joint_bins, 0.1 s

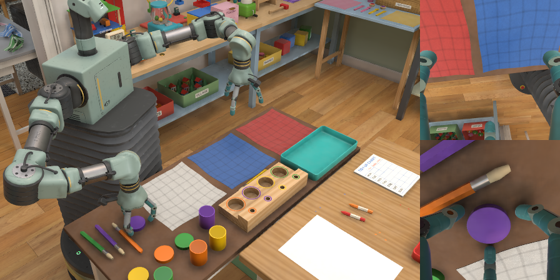R joints 85 67 -101 128 -130 94 112, 366 -317 16, 0 0 -100, -19 98 0, 76, tips 0 -46 147, 40 23 147, -40 23 147. L joints 105 41 -94 94 -117 116 -76, 520 232 202, 0 0 -100, 0 -100 0, 142, tips 0 82 147, 71 -41 147, -71 -41 147. Torso joints 262. Base. Camera 962 -1068 1009, -33 74 -59, 92 40 -1

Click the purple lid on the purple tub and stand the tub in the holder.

128 128 128 128 128 128 128 136 128 128 128 128 128 128 128 128 128 128 128 128 128 128 128 128 255 128 128 128 128 128 128 128 128 128 128 128 128 128
